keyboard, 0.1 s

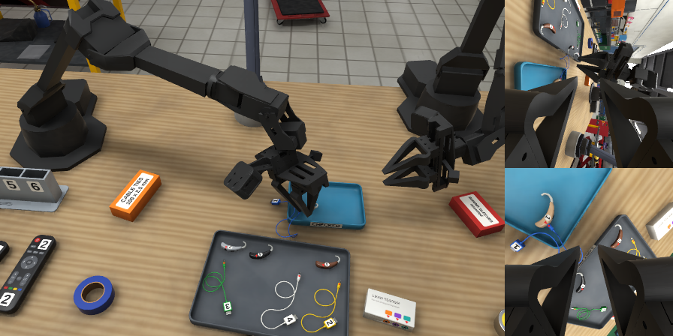R 84 559 457, 27 94 -21, 53 -33 -78, 21. L 232 501 486, -94 25 -25, -25 -97 0, 26. Camera 633, -1 71 71, 100 1 0

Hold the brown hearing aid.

R> d1 s7 i3 e5 l3 L> x1
